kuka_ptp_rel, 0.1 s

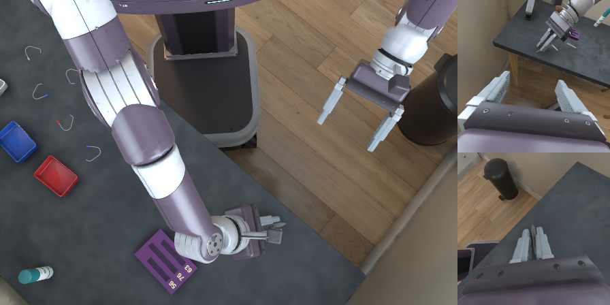R joints -22 80 21 31 52 51 71, 539 153 18, -8 63 -78, 99 11 0, 15. L joints 51 18 55 103 92 50 6, 372 298 133, 64 -43 -63, -55 -83 1, 94. Torso joints 716. Camera 553 65 882, -20 1 -98, 7 100 0

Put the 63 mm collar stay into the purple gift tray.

R: GRIP(11.5)
